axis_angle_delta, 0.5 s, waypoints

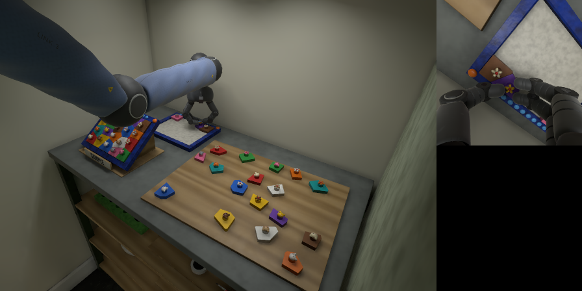R 951 -374 36, 1 1 -100, -27 96 1, 14, tips 0 -19 159, 15 17 160, -15 17 160. Base. Camera -20 -671 563, 82 18 -54, 23 -97 2

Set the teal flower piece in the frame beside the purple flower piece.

position: -2.0 -3.4 2.7; rotation: 0.01 0.02 -1.00 16.1; gripper: 1.3; thumb: 0.0 0.0 0.0; index: 0.0 0.0 0.0; middle: 0.0 0.0 0.0
base: 0.0 0.0 0.0
